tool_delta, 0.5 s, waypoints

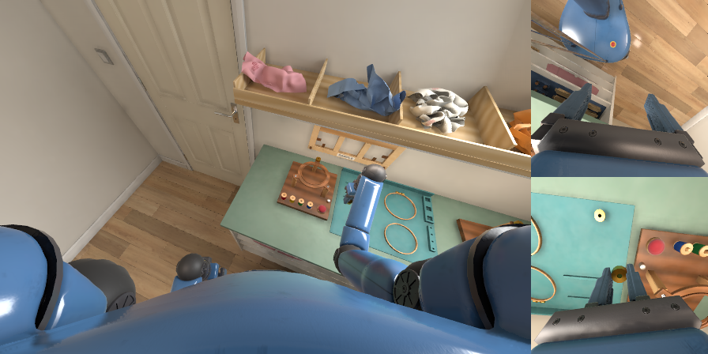R 397 760 363, 0 100 0, -100 0 9, 27. L -212 789 61, 0 100 0, -100 0 0, 94. Base. Camera 1735, 0 84 55, 100 0 0

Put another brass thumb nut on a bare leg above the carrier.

R447595473499499433490 L500500500 B500500500
